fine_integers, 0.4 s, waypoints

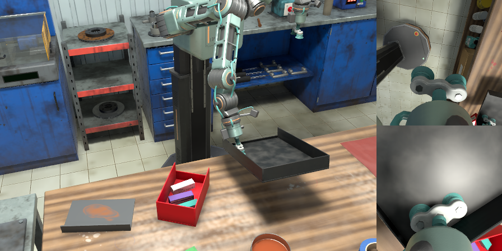R 644 -345 123, 52 -4 -85, 73 -50 47, 0. L 426 158 372, 0 -1 -100, 91 -42 1, 40. Camera 1392 -1094 934, -68 48 -55, 59 81 -3
64434,-34504,12326,24035,13680,6444,0,42635,15804,37176,26398,16787,-50,4000

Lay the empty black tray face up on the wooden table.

64620,-26125,6221,26277,14519,5005,0,42587,15793,37199,26392,16787,-51,4000
